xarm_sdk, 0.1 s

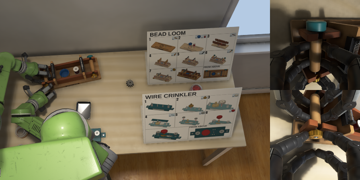R 503 -131 38, 58 -50 -64, -15 -84 52, 21, tips 19 -17 146, 18 21 146, -18 7 143, -18 -7 142. L 575 -140 47, -8 -46 -88, -15 -87 47, 15, tips 18 16 145, 18 -15 145, -18 -15 145, -18 16 145. Base. Camera -194 -292 1469, 34 -15 -93, -40 -91 0
right.set_servo_cartesian([503.0, -130.7, 38.0, 140.8, -34.1, 14.4])
right.set_gripper_position(145)
right.move_thumb(18.7, -17.0, 146.0)
right.move_index(18.4, 20.5, 146.2)
right.move_middle(-18.4, 6.6, 142.7)
right.move_ring(-18.4, -6.7, 142.4)
left.set_servo_cartesian([575.0, -139.8, 46.9, 152.1, 0.0, -10.0])
left.set_gripper_position(104)
left.move_thumb(18.5, 16.3, 145.0)
left.move_index(18.4, -15.1, 145.4)
left.move_middle(-18.4, -15.2, 145.4)
left.move_ring(-18.4, 16.2, 145.3)
base.move(0.0, 0.0, 0.0)

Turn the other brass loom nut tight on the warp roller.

right.set_servo_cartesian([502.6, -129.0, 34.0, 168.0, -39.7, -2.1])
right.set_gripper_position(45)
right.move_thumb(18.7, -9.8, 143.3)
right.move_index(18.4, 9.0, 142.5)
right.move_middle(-18.4, 5.5, 142.4)
right.move_ring(-18.4, -5.7, 142.3)
left.set_servo_cartesian([573.9, -138.5, 43.0, 144.4, -0.1, -10.0])
left.set_gripper_position(5)
left.move_thumb(18.5, -3.3, 136.2)
left.move_index(18.4, 11.9, 132.2)
left.move_middle(-18.4, 12.1, 132.1)
left.move_ring(-18.4, -15.0, 129.0)
base.move(0.0, 0.2, 0.0)
